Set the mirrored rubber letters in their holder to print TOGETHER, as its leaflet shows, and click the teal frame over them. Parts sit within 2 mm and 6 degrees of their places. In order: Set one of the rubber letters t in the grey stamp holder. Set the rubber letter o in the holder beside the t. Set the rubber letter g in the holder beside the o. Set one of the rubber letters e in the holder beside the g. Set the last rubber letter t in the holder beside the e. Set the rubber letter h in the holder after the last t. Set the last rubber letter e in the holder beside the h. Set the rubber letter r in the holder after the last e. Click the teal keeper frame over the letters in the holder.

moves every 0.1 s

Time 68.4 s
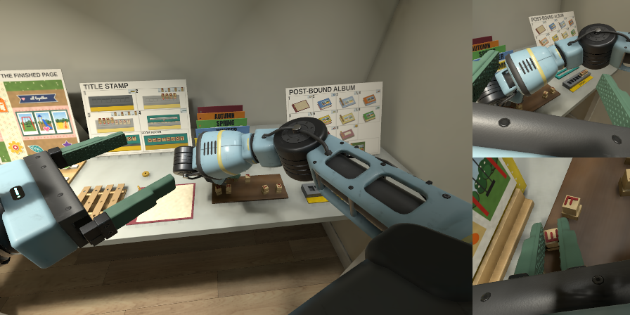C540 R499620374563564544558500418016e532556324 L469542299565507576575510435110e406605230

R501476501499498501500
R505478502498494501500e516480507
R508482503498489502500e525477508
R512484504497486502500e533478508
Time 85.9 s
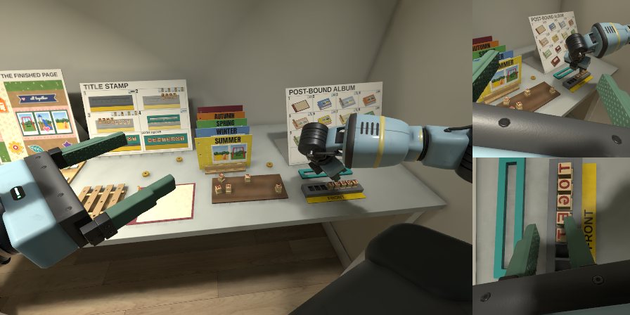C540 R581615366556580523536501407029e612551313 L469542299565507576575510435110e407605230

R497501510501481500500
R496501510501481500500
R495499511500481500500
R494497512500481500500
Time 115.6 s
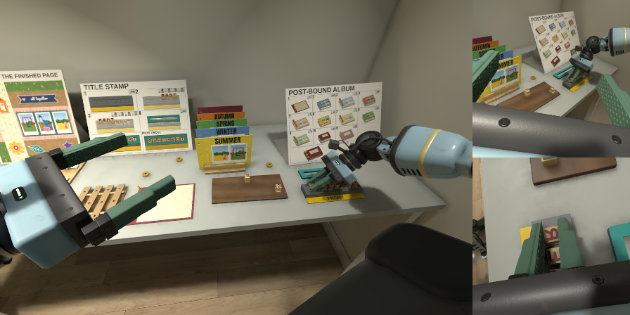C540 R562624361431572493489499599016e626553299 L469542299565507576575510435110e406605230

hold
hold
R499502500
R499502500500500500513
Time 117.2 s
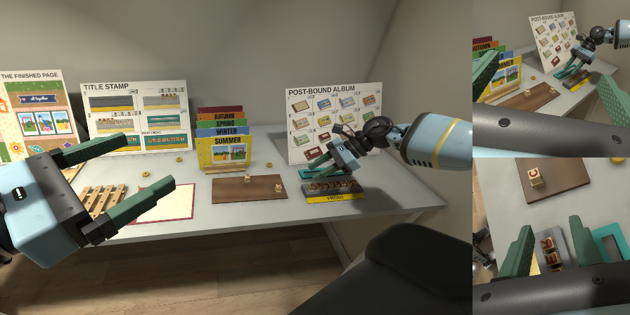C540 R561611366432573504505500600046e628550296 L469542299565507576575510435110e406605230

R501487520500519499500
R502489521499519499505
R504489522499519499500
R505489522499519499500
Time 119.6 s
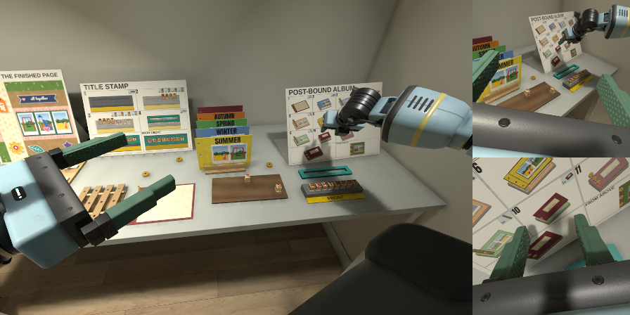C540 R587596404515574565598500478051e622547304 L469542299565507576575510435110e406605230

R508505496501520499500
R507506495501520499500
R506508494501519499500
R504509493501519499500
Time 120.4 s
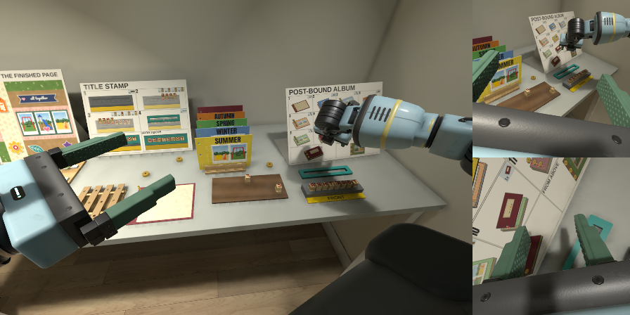C540 R591603398551572548569499428051e613549312 L469542299565507576575510435110e406605230

R499514489501519498500
R498515489501519498500
R496516488501519498500
R496517488501520498500
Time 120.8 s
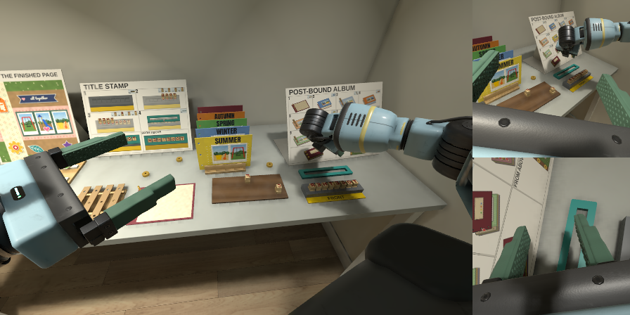C540 R590610393564569533546499411051e605552317 L469542299565507576575510435110e406605230

R496517488501519498500
R495517488501518498500
R495515489501516498500
R495512491501513498500
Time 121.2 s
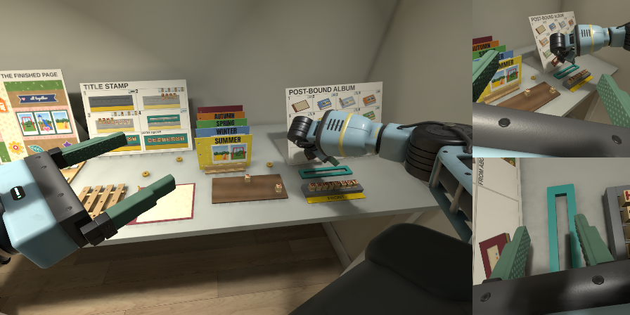C540 R588617388573567516522500402051e596556322 L469542299565507576575510435110e406605230

R497510493500510498500
R498507495500508499500
R498504496
hold
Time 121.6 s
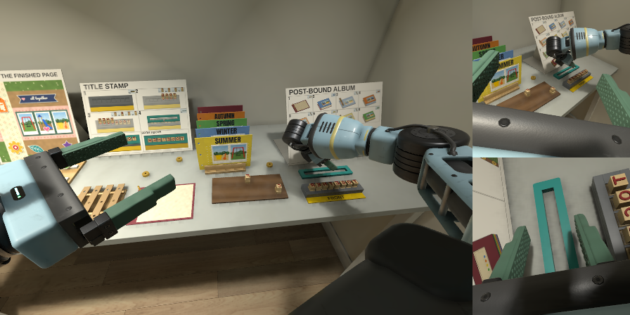C540 R587619386575566509513500401051e592559323 L469542299565507576575510435110e406605230

R500500500
hold
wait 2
R500505500
R500510501
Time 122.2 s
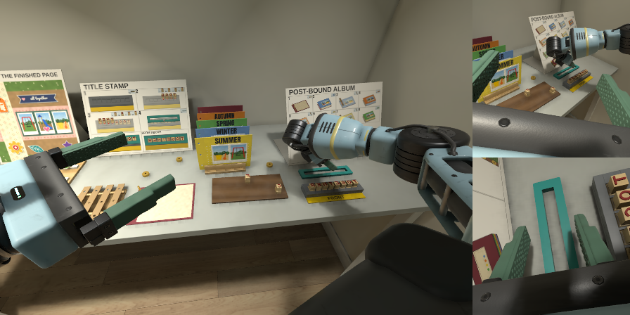C540 R587619386575566510513500401051e592559323 L469542299565507576575510435110e406605230

R500515501
R500516500
R500515500
R501512500
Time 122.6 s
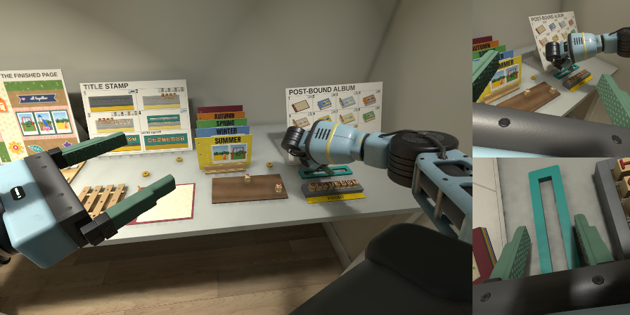C540 R587626386575566510513500401051e590562323 L469542299565507576575510435110e406605230

R500510500e497501500
R500507500
hold
hold
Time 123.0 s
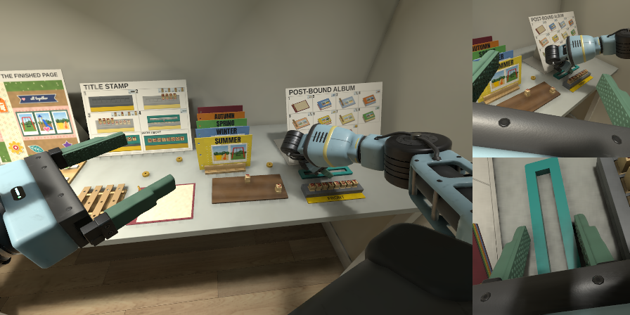C540 R588629386575566510513500401051e589563324 L469542299565507576575510435110e407605230

R500500500500500500483
hold
hold
hold
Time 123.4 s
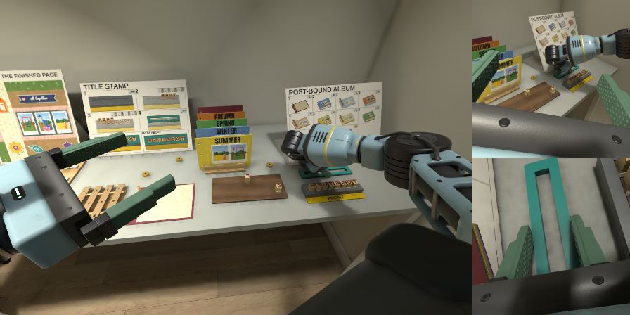C540 R588630386575566510513500401043e589563324 L469542299565507576575510435110e406605230

R500499500
R500493500
R500485500
R500476500
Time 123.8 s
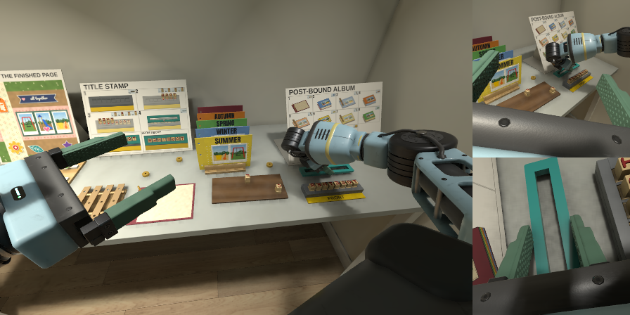C540 R588625386575566510513500401043e590562323 L469542299565507576575510435110e406605230

R500471500501499500500
R500474500502498501500
R501483499503497502500
R502491495505494504500
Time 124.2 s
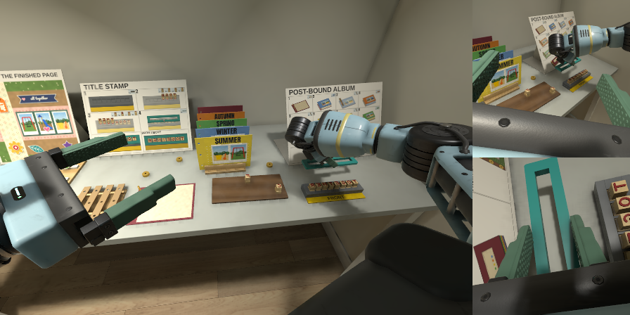C540 R588616386573567514516503401043e595557322 L469542299565507576575510435110e407605230

R502496488508493506500
R499499472510497505500
R496502459510503502500
R493504459508506499500
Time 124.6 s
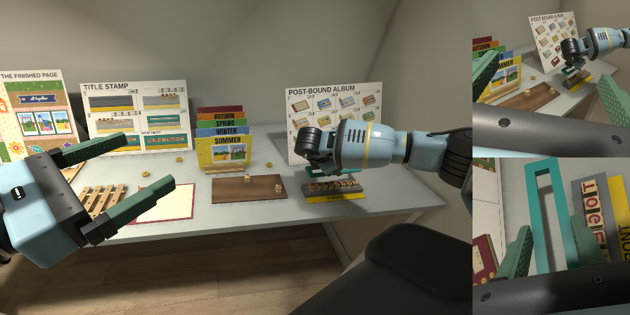C540 R587616373569568526518519404043e608555315 L469542299565507576575510435110e406605230

R493507465504508497500
R494507475501507497500e495502503
R495506483500505497500
R497502491
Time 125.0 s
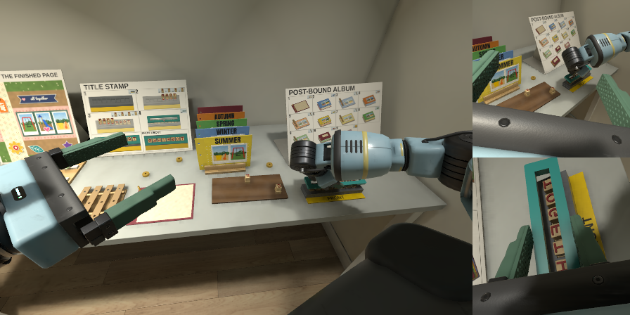C540 R584619363573564522511521403043e608557315 L469542299565507576575510435110e406605230

hold
hold
hold
R501502500500500501500
R501504500
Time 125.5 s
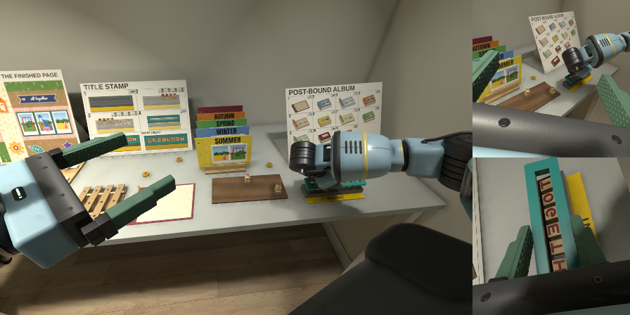C540 R585619363573565522511521403043e608557315 L469542299565507576575510435110e407605230

R501505500
R500504501
R500502502
R499501502499499500500
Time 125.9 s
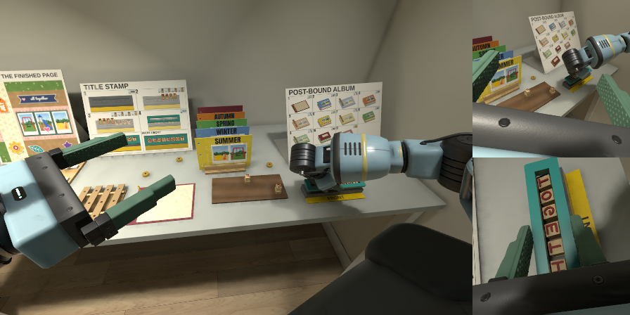C540 R585621363573565522511521403043e608557315 L469542299565507576575510435110e406605230

R499503502494499500500
R500505501488500499500
R500507501486500498500
R500509500488500499500
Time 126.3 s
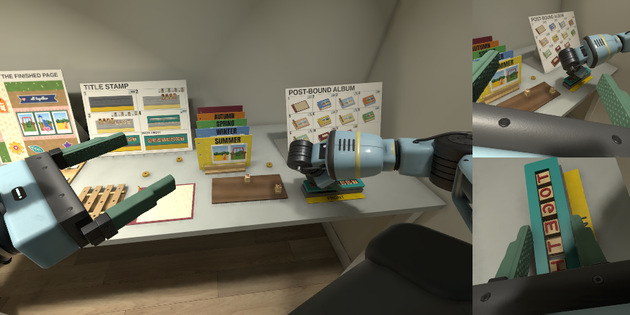C540 R585622363574566514511509401043e605558317 L469542299565507576575510435110e406605230

R500511500493500499500
R500512500
R500512500
hold
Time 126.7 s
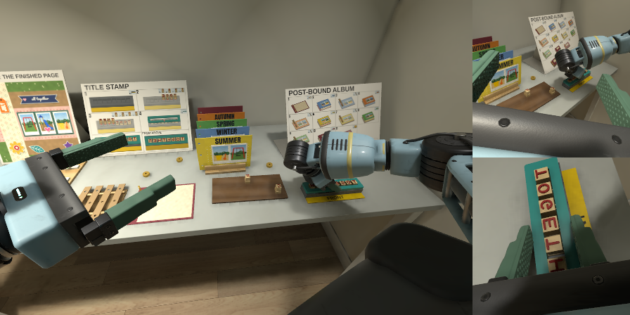C540 R585625364575565509511500401043e602560319 L469542300565507576575510435110e407605231

hold
hold
R501508501
R501505501
R500502501
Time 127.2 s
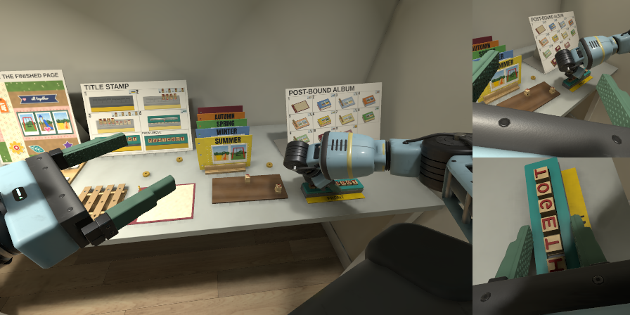C540 R585625364576565509511500401043e602560319 L469542299565507576575510435110e407605230

R500499501
hold
hold
R500498501500500501513
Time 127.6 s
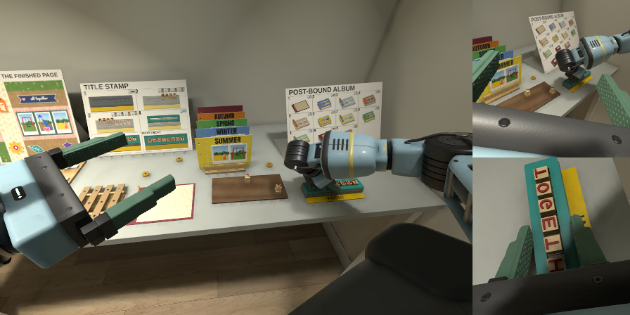C540 R585624363575566508511500401043e603559318 L469542299565507576575510435110e406605230

hold
hold
hold
hold
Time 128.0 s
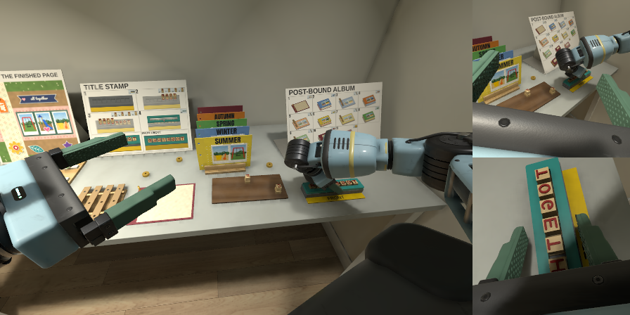C540 R585624364574566508511500401056e603559318 L469542299565507576575510435110e406605230

R500495499
R500488499
R500480500
R500474501
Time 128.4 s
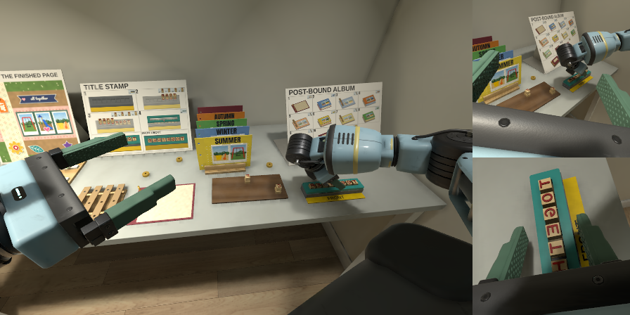C540 R585618363574566508511500401056e604557317 L469542299565507576575510435110e406605230

R500472500
R501474500e504487499
R501480500e501485501
R500487500e500488501
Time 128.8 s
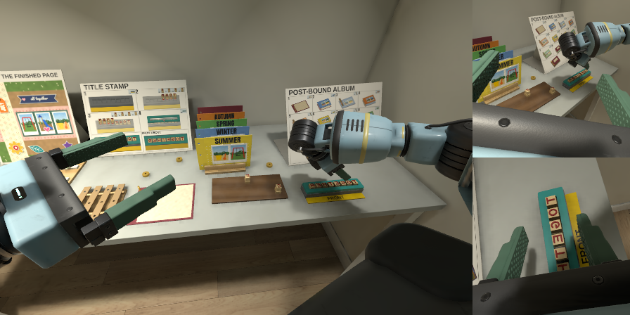C540 R585608363574566508511500401056e606552317 L469542299565507576575510435110e406605230

R500494500e501493500
R500498500
hold
hold
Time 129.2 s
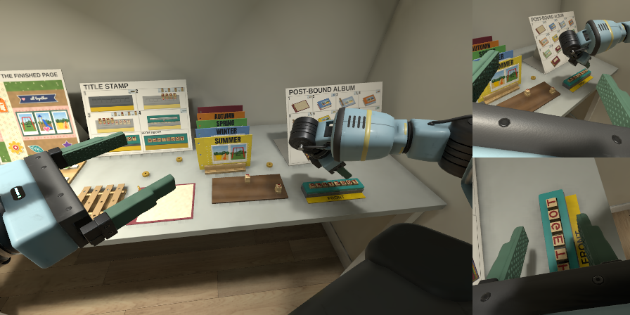C540 R585606363574566508511500401056e606550317 L469542299565507576575510435110e406605230

hold
hold
hold
hold
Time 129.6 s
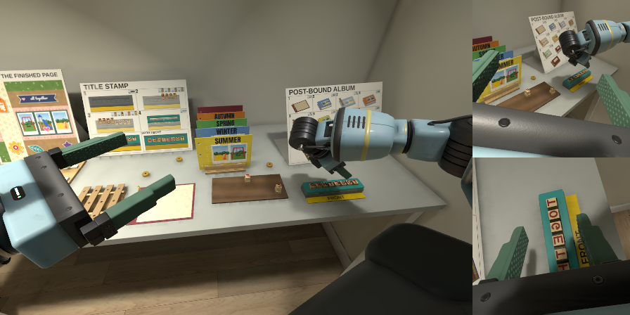C540 R585606363574566508511500401056e606550317 L469542299565507576575510435110e406605230

hold
hold
hold
hold
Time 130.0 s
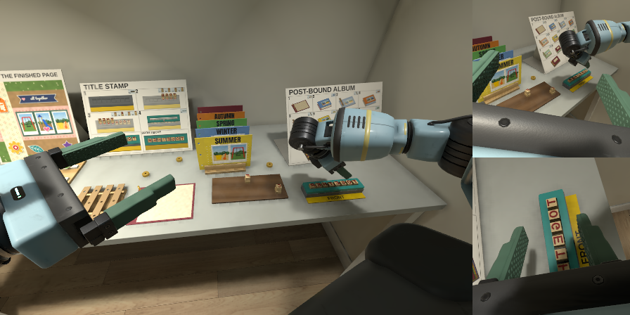C540 R585606363574566508511500401056e606550317 L469542299565507576575510435110e406605230

done
